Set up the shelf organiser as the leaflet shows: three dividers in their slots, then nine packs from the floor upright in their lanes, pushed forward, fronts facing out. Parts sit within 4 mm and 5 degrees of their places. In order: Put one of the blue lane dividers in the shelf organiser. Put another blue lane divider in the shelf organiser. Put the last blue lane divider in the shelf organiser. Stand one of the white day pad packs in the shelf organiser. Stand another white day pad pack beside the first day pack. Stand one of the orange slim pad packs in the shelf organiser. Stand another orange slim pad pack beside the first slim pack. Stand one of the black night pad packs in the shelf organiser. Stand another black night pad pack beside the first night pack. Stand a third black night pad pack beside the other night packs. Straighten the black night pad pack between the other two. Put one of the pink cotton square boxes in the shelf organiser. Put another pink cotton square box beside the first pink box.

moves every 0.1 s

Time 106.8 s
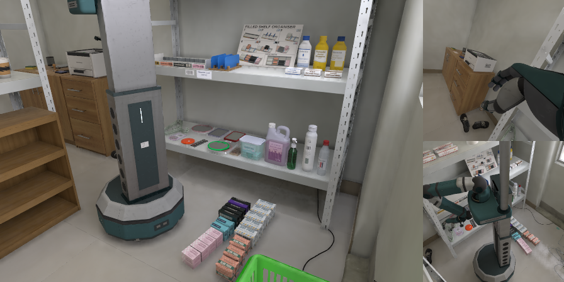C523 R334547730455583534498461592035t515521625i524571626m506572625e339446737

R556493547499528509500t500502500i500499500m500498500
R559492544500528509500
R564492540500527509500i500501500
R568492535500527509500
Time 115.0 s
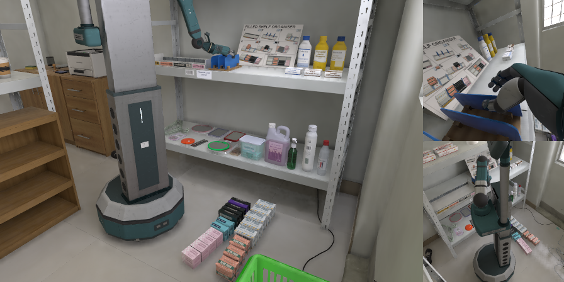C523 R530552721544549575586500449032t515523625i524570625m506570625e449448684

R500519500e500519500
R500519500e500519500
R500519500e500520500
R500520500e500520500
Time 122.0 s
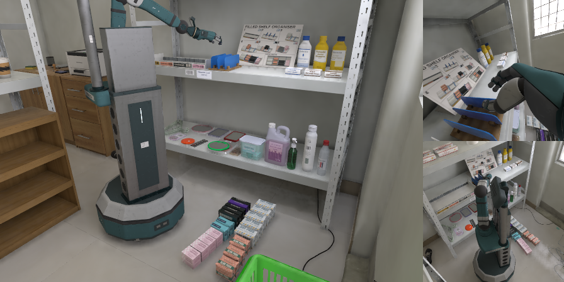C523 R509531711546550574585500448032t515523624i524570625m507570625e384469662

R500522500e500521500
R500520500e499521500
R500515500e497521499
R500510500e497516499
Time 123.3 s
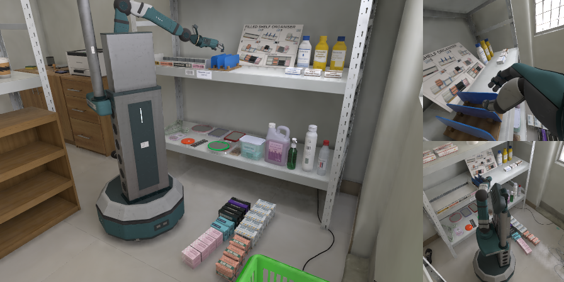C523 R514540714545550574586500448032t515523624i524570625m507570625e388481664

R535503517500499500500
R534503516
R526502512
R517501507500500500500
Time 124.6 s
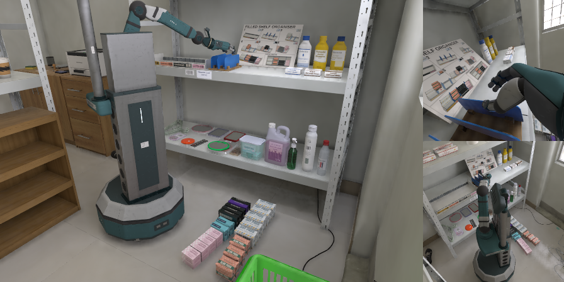C523 R530546721544549575586500449032t515523624i524570625m507570625e405486669

R501521502
R501521502
R502519502
R502516503
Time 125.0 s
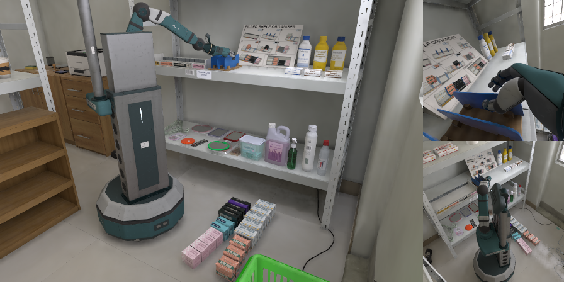C523 R530554722544549575586500450032t515523624i524570625m507570625e409488671

R501512502
R500507501
R500503500500500500500
hold
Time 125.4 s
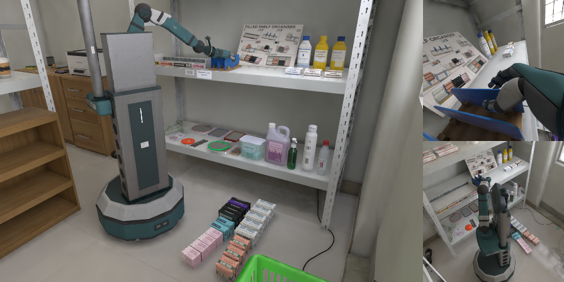C523 R531557723544549575586500450032t515523624i524570625m507570625e411489672

Rt500505500i500495500m500495500
hold
Ri500495500m500495500
Rt500504500i500495500m500495500
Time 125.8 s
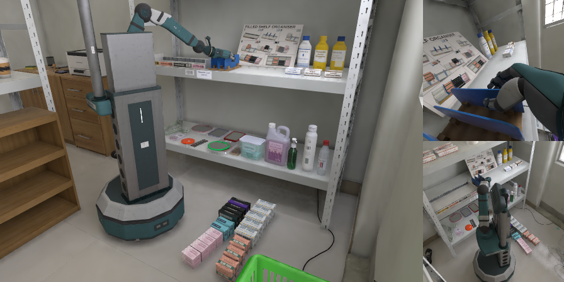C523 R531557723544549575586500450022t515528624i524565625m507565625e411489672

Rt500503500i500495500m500495500
Rt500503500i500495500m500495500
Rt500504500i500495500m500495500
Ri500495500m500495500
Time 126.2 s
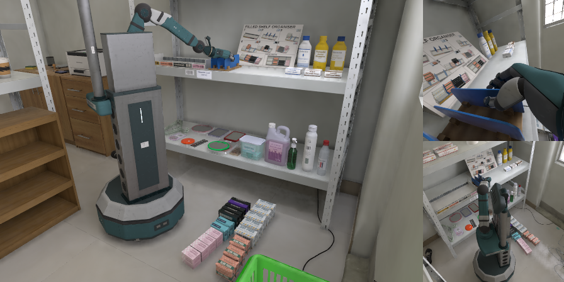C523 R531557723544549575586500450012t515531624i524559626m507559625e411489672

Rt500504500i500495500m500495500
Rt500504500i500494500m500495500
Rt500504500i500494500m500494500
Rt500504500i500495500
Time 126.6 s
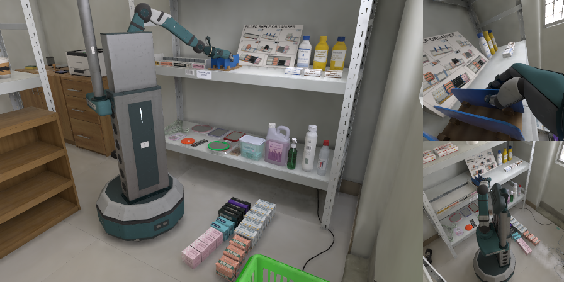C523 R531557723544549575586500450002t516536624i524553626m507553626e411489672

Rt500504500
Rt500502499i499498499m499498499
Rt500507497i499496498m499496497
Rt501511496i498494498m499494497
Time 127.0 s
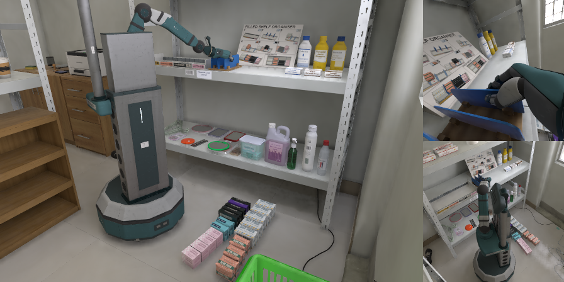C523 R531557723544549575586500450000t515537624i524551625m506551625e411489672

Rt501513496i498494498m500494497
hold
Rm499494497
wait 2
R500497501
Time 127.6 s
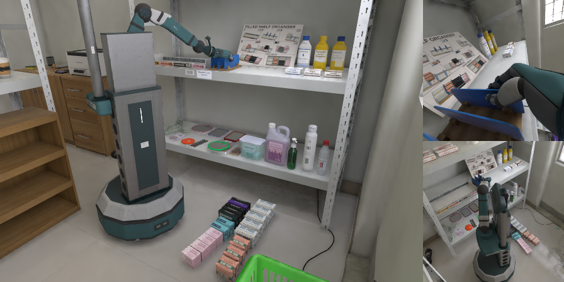C523 R531557723544549575586500450000t515537624i523551626m506551625e411489672

R500493501
R499485501
R499477500
R499467501
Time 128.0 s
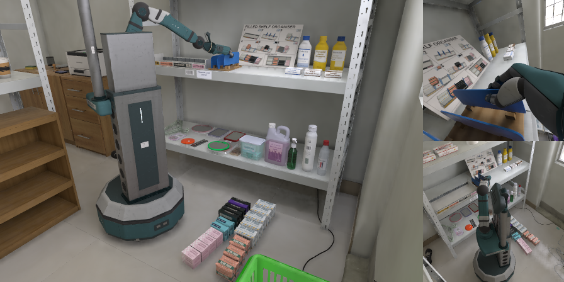C523 R530549723544549575587500450000t515537624i523551626m506551625e408487671

R499462501
R493461502500499500500
R486465503499498499500
R472474507499497499500
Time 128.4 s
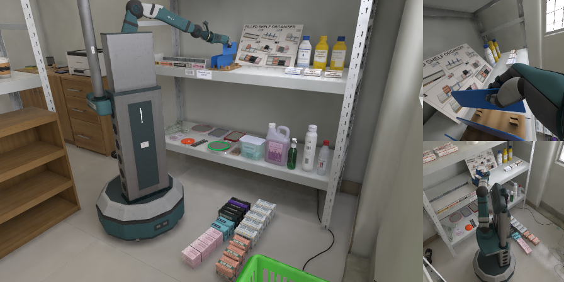C523 R526534724543549576587499451000t515537624i523551626m506551625e400484669

R460485510499495500500
R449494513498494500500
R444499515498493500500
R442503516499492501500
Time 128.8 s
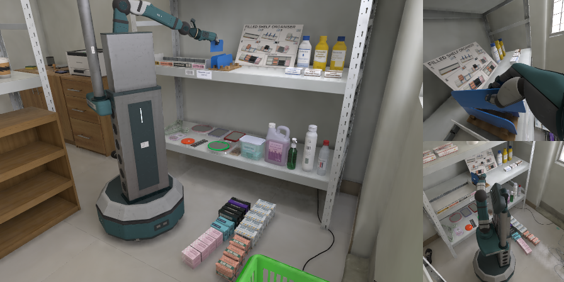C523 R504532729536551578591498459000t515537624i523551626m506551625e385480664

R442507516499492501500
R442511516499491500500
R443513516500491500500
R447514515500491501500
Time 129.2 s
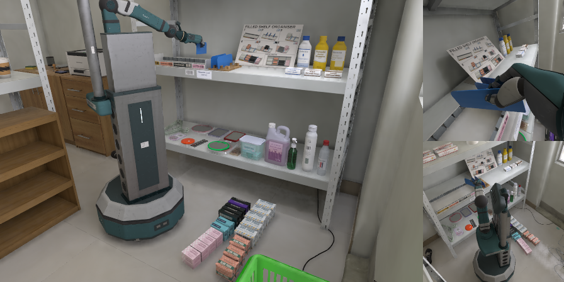C523 R480536734527551582596498470000t515537624i523551626m506551625e370479657

R453513514500492501500
R465510511500493501500
R477506508500495500500
R488503505
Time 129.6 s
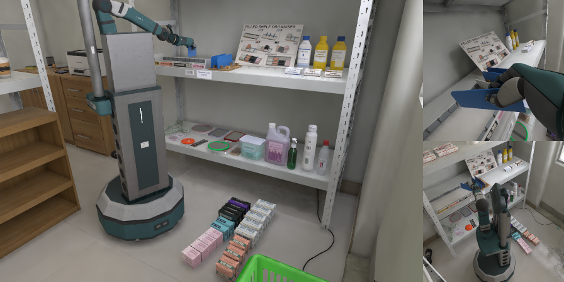C523 R467540737520551584598498478000t515537624i523551626m506551625e363480652

hold
hold
hold
hold
hold
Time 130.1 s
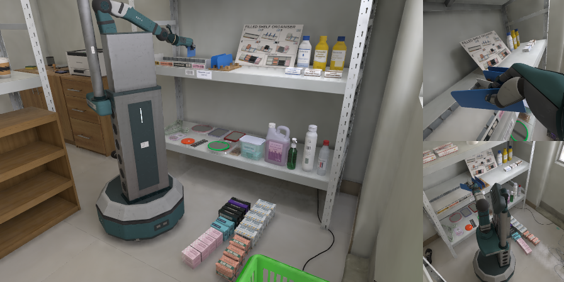C523 R467540738519551584598498479000t515537624i523551626m506551625e363480651

Rt500512496m500495498 B503500500
B511500501
B523500501
B536500502
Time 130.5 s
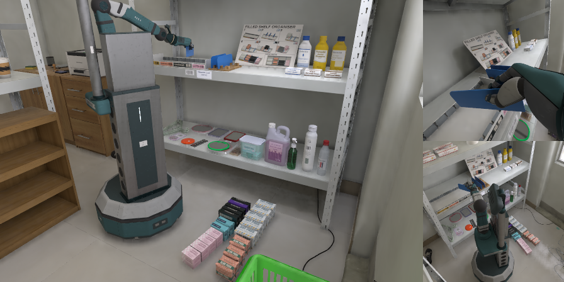C523 R463540743519551584598498479000t515538624i523551626m506551626e360480655

B547500502
B555500503
B561500503
B564500504
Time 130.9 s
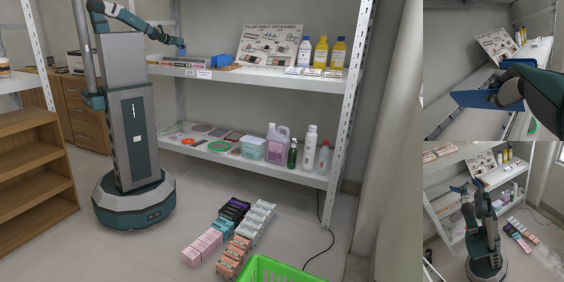C523 R447540763519551584598498480000t515538624i523551626m506551626e347480673

B565500504
B564500504
B560500504
B553500503
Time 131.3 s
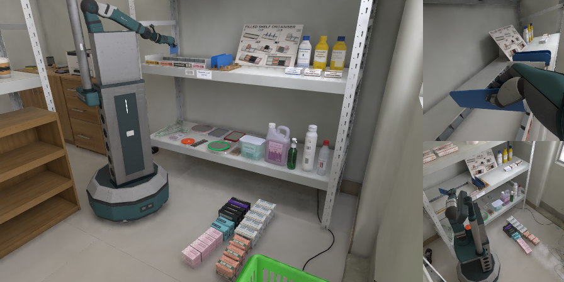C523 R430540785518551584598498481000t515538624i523551626m506551626e330480694

B544500502
B533500502
B521500502
B509500500
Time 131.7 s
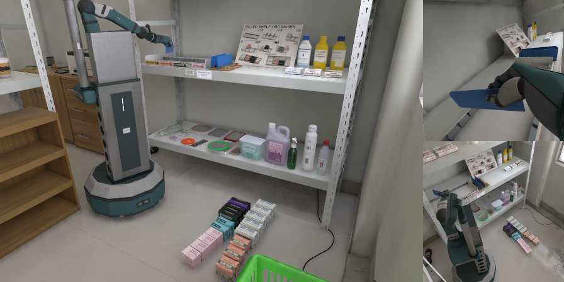C523 R421540795517551584598498481000t515538624i523551626m506551626e321480705

hold
hold
hold
hold
hold
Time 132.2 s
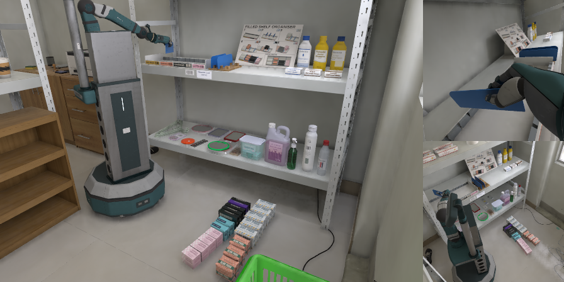C523 R422540795517551584598498481000t515538624i523551626m506551626e320480706

hold
hold
R503500497499501500500
R507500493498502501500
R511501489497503502500
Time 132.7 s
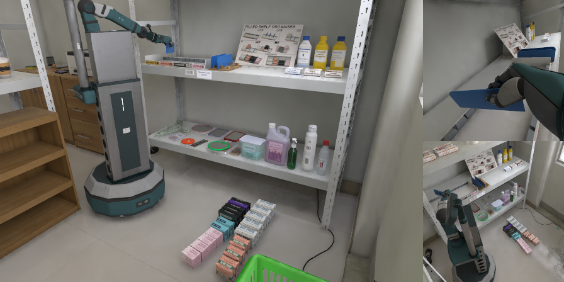C523 R424540793518553583598498479000t515538624i523551626m506551626e320480706

R513504487497504502500
R511508489498503501500
R508512492498502501500
R504514495
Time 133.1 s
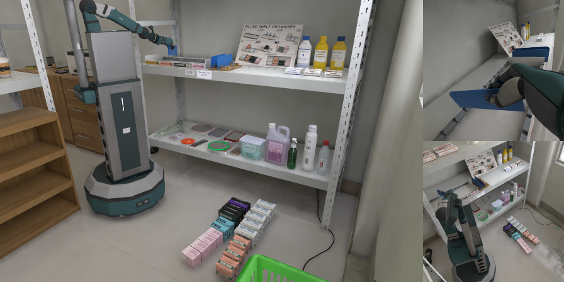C523 R428544789520556580597500476000t515538624i523551626m506551626e322480708

R502514497
R500513499
R500510500
R498507501
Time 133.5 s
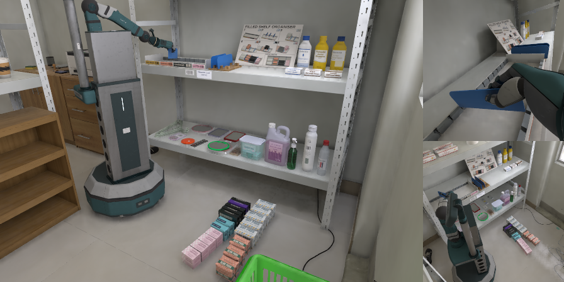C523 R428549789521556580597500475000t515538624i523551626m506551626e324479710

R496505502500500501500
R493504503501499502500
R491503504501499503500m499494497
R489502505501499503500
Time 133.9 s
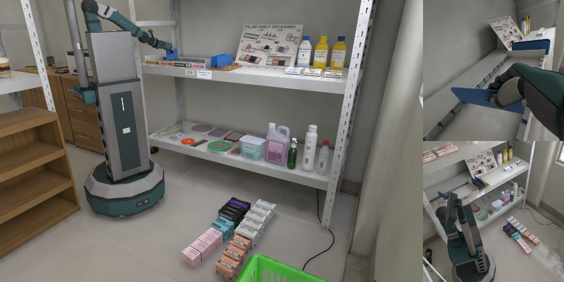C523 R425551790518556581597503476000t515538624i523551626m506551626e324479709

R488501506501499503500
R488501506501498503500
R489502506501498503500
R490503506501499503500
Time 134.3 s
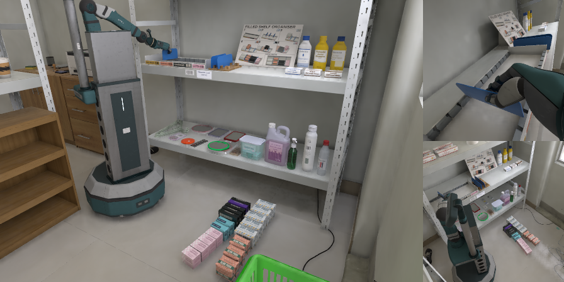C523 R420551792514555582597507478000t514537624i523550625m506551625e322480707

R491502506501499503500
R493502505
R495502504500499501500
R497501504
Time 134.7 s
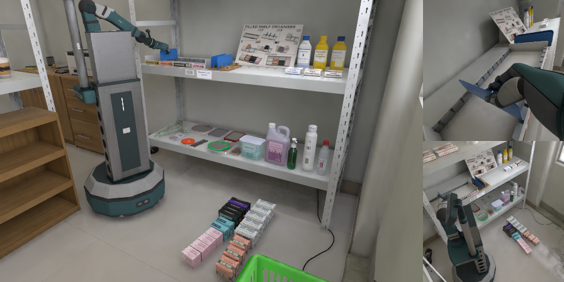C523 R417552793512555583597510479000t514537624i523551626m505551625e321480707

hold
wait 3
R499501503500500502500
R499502503
R499504503499500503500
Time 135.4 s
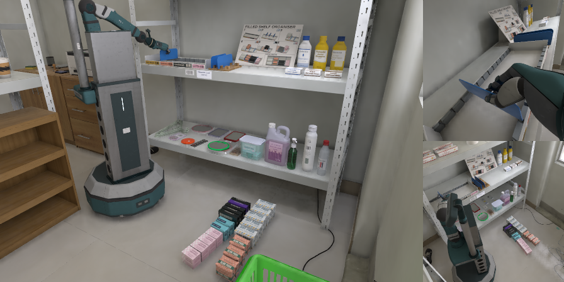C523 R417552793512555583597511478000t514537624i523551626m505551625e321480707

R499507504499500503500
R499509503500500502500
R499510503501500501500
R500511503501500500500
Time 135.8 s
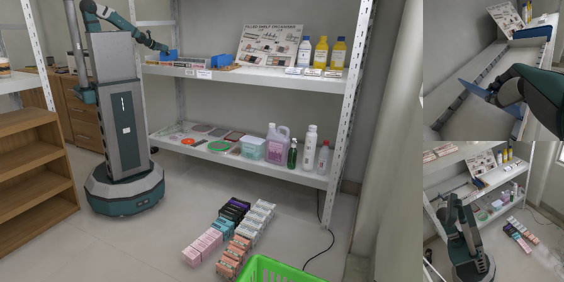C523 R417555793512555583597513478000t514536624i523551626m505551625e323480708

R498509502
R498508503501500500500
R499506502
hold
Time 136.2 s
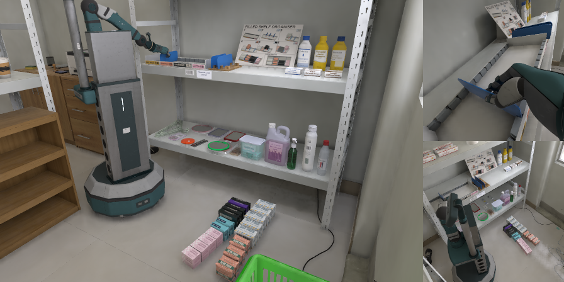C523 R417558792512554583596513477000t514536624i523551626m505551625e324479709

R499502503500499500500
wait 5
Rt500507498i500497499m500498499
Rt500501500i500499500m500499500
Rt500498500i500502500m500502500
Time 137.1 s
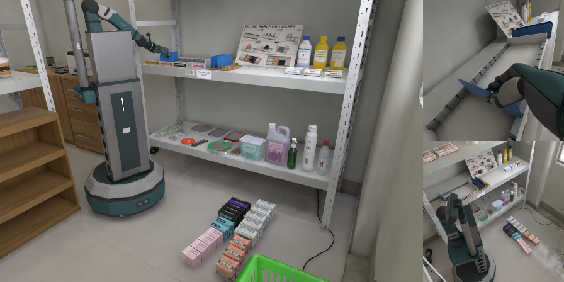C523 R417558793512554583597513477000t514536624i524552626m506551625e324479709

Rt500496500i499504500m500504500
Rt500490499i499514499m500514500
Rt500483499i500516498m500518499
Rt501490500i500516499m500516500
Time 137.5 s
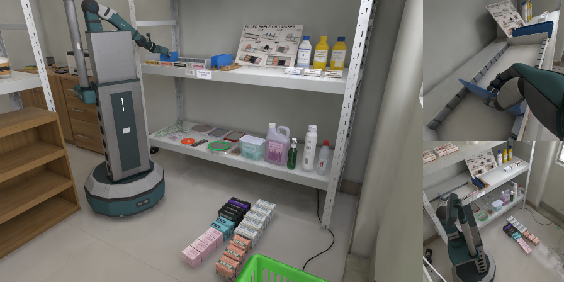C523 R417558793512554583597513478020t514527624i523562625m506563625e325479709

Rt501496500i501509500m501508500
Ri501503501
hold
R500498500
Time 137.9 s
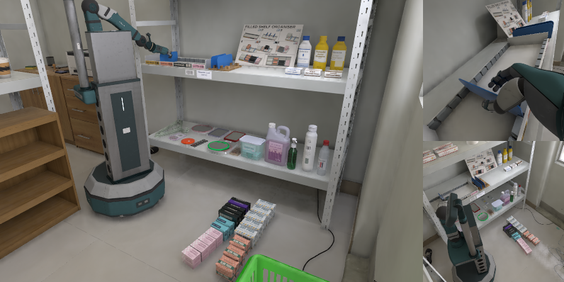C523 R417558793512554583597513478033t515523624i524570625m507571625e325479709

R500495499
R500489500
R501482501
R505476501501501499500
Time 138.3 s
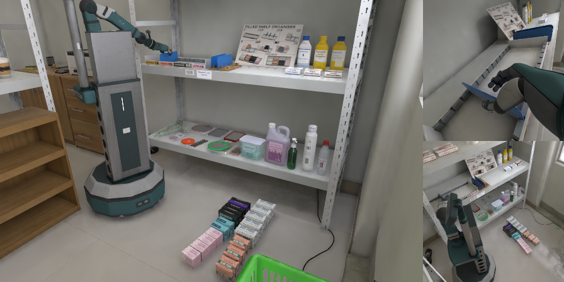C523 R417552793512554584597513478032t515523624i524570625m507571625e322480707

R511474499
R522477497500503498500
R535483493500505498500
R546491490500507498500
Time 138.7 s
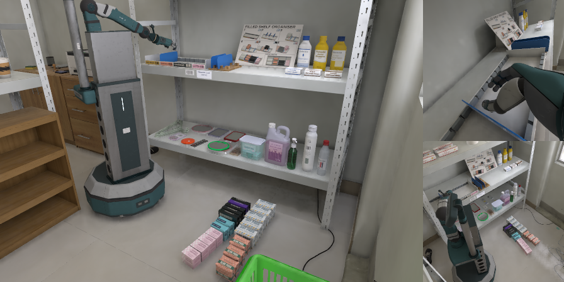C523 R429544792518553583595511472032t515523624i524570625m507571625e323480708

R553496486500508497500
R556498484500508496500
R557499483500508496500
R558499482500508496500
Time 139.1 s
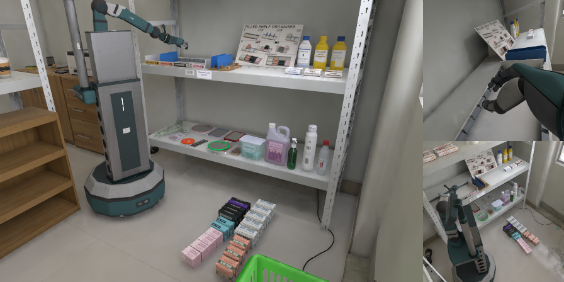C523 R452543786530552580592506461032t515523624i524570625m507571625e336479717

R559499482500508496500
R555499483500507496500
R550499484500506496500
R540499486500504497500
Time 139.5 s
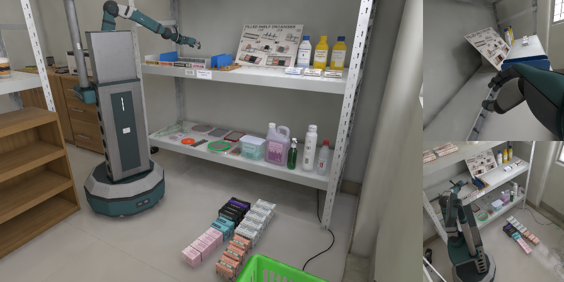C523 R475542781539551577589502454032t515523624i524570625m507571625e351482722

R528500490499503498500
R516500493500502498500
hold
hold
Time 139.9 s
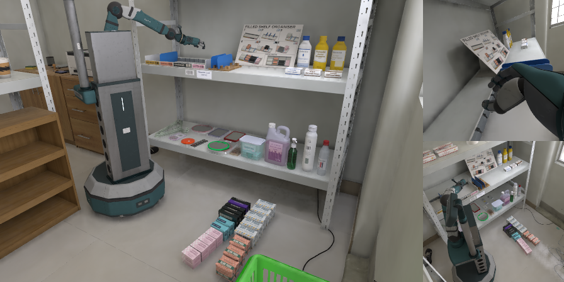C523 R480542778542550576588500452032t515523624i524570625m507571625e356484723

R500500499
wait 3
R500500499
B493500500
B481500499
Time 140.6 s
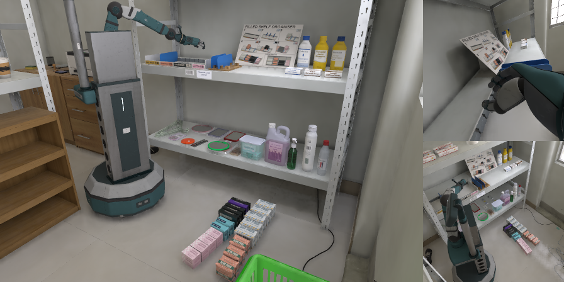C523 R481542778542550576587500452032t515523624i524570625m507571625e357484722

B468500498
B456500497
B447500497
B440500496
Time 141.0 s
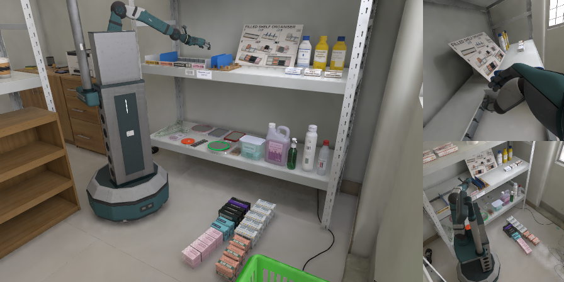C523 R492542763542550575587500451032t515523624i524570625m507571625e368484709

B437500495
B437500496
B441500496
B447500496
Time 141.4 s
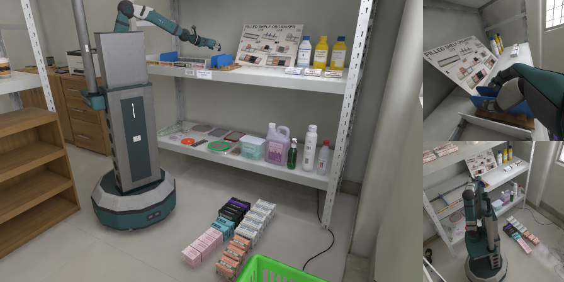C523 R509542740543550575587500450032t515523624i524570625m507571625e384484688

B456500497
B468500498
B481500499
hold
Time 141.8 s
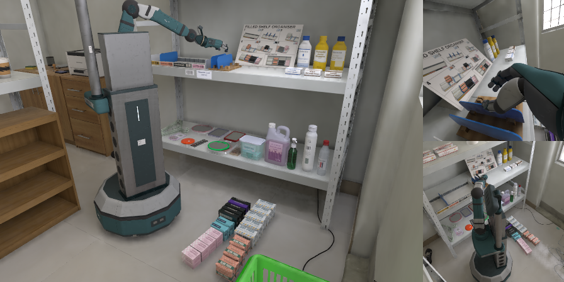C523 R519542728544550575586500449032t515523624i524570625m507571625e393484676

hold
hold
hold
hold
